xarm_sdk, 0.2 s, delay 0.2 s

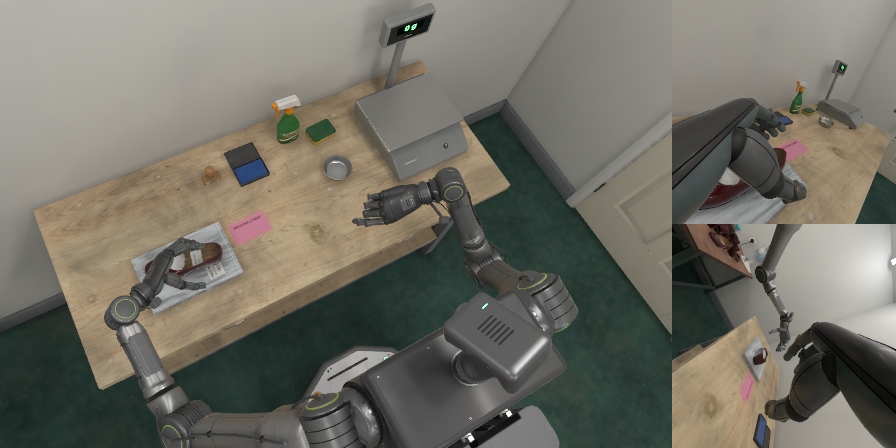R 525 -117 267, 50 45 -74, -24 89 38, 49, tips 17 9 148, 18 101 149, 8 52 88, -12 48 78, -25 47 71. L 628 359 174, -15 -78 -60, -92 34 -21, 92, tips 18 0 148, 25 -110 149, 5 -111 149, -15 -111 145, -33 -111 128. Camera 109 370 1584, 30 -27 -91, -48 -87 10
right.set_servo_cartesian([524.9, -116.7, 267.4, 153.1, 33.6, 179.5])
right.set_gripper_position(368)
right.move_thumb(17.5, 9.5, 148.2)
right.move_index(18.2, 101.4, 148.8)
right.move_middle(7.8, 52.0, 87.8)
right.move_ring(-11.6, 48.1, 78.4)
right.move_little(-25.0, 47.0, 70.7)
left.set_servo_cartesian([628.0, 359.0, 173.6, -161.0, -50.4, -124.9])
left.set_gripper_position(688)
left.move_thumb(18.1, -0.3, 148.1)
left.move_index(24.7, -110.4, 149.4)
left.move_middle(4.6, -110.6, 149.2)
left.move_ring(-14.8, -111.1, 144.8)
left.move_little(-32.8, -110.9, 128.3)

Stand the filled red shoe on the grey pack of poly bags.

finish()
